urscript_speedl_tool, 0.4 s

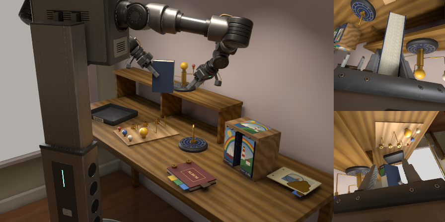R 131 483 1644, -54 74 40, -64 -5 -76, 57. L -50 463 1804, 68 73 -8, 11 1 99, 39. Base. Camera 788, 0 35 94, 100 0 0

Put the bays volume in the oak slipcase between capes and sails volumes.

speedl(in_tool([-0.145, -0.006, -0.040, -0.37, -0.09, -0.59]), a=5) # right
rq_move(109) # right
speedl(in_tool([-0.047, -0.152, 0.047, 0.35, 0.00, 0.36]), a=5) # left
rq_move(188) # left
set_base([0.000, 0.000, 0.000])
